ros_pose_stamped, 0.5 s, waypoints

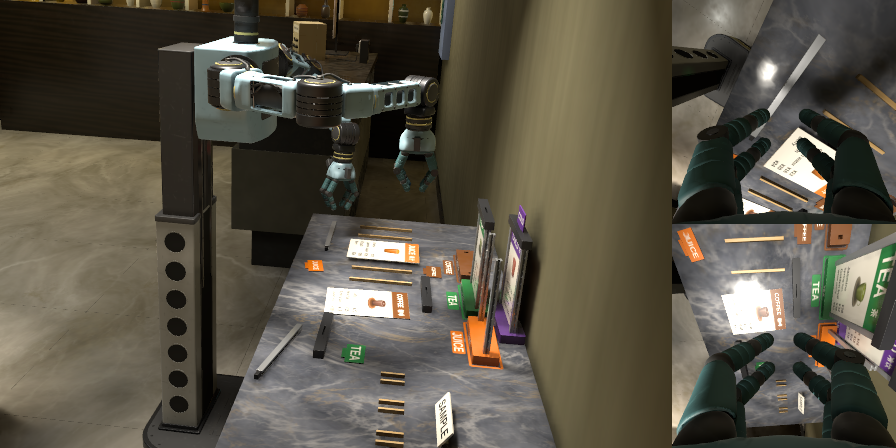R 507 -161 319, 4 0 -100, 100 -2 4, 20, tips 18 -18 131, 19 18 131, -19 18 131, -19 -18 131. L 281 274 110, -4 -8 -100, 82 56 -8, 29, tips 18 23 131, 19 -22 131, -19 -23 131, -19 23 131. Base. Camera 486 -1777 782, -10 94 -34, 99 12 5
right_pose: {position: {x: 0.5066, y: -0.1613, z: 0.3191}, orientation: {x: 0.715, y: 0.699, z: 0.014, w: 0.012}}
right_gripper: {position: 0.0196}
right_thumb: {thumb_x: 0.0184, thumb_y: -0.0182, thumb_z: 0.1310}
right_index: {index_x: 0.0186, index_y: 0.0177, index_z: 0.1311}
right_middle: {middle_x: -0.0186, middle_y: 0.0177, middle_z: 0.1310}
right_ring: {ring_x: -0.0186, ring_y: -0.0183, ring_z: 0.1314}
left_pose: {position: {x: 0.2806, y: 0.2738, z: 0.1098}, orientation: {x: -0.465, y: -0.884, z: 0.045, w: 0.001}}
left_gripper: {position: 0.0294}
left_thumb: {thumb_x: 0.0185, thumb_y: 0.0231, thumb_z: 0.1313}
left_index: {index_x: 0.0186, index_y: -0.0225, index_z: 0.1310}
left_middle: {middle_x: -0.0186, middle_y: -0.0230, middle_z: 0.1311}
left_ring: {ring_x: -0.0186, ring_y: 0.0225, ring_z: 0.1309}
base: {forward: 0.0000, left: 0.0000, turn_left: 0.000}

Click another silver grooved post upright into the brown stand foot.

right_pose: {position: {x: 0.5061, y: -0.1617, z: 0.3193}, orientation: {x: 0.715, y: 0.699, z: 0.012, w: 0.015}}
right_gripper: {position: 0.0205}
right_thumb: {thumb_x: 0.0184, thumb_y: -0.0169, thumb_z: 0.1303}
right_index: {index_x: 0.0186, index_y: 0.0176, index_z: 0.1311}
right_middle: {middle_x: -0.0186, middle_y: 0.0182, middle_z: 0.1313}
right_ring: {ring_x: -0.0186, ring_y: -0.0182, ring_z: 0.1315}
left_pose: {position: {x: 0.2629, y: 0.2728, z: 0.1004}, orientation: {x: -0.686, y: -0.728, z: 0.005, w: 0.000}}
left_gripper: {position: 0.0298}
left_thumb: {thumb_x: 0.0185, thumb_y: 0.0233, thumb_z: 0.1313}
left_index: {index_x: 0.0186, index_y: -0.0228, index_z: 0.1311}
left_middle: {middle_x: -0.0186, middle_y: -0.0233, middle_z: 0.1312}
left_ring: {ring_x: -0.0186, ring_y: 0.0229, ring_z: 0.1310}
base: {forward: -0.0003, left: 0.0003, turn_left: 0.000}
